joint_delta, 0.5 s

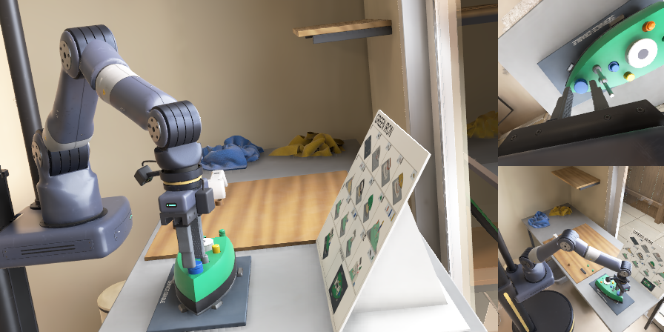R joints 53 57 50 0 74 141, 419 -482 897, -1 1 -100, 24 97 0, 33. Torso joints 467. Base. Camera 591 -1496 1269, -6 97 -22, 99 3 -12

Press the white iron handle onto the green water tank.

R464388610500501447509 B500500500
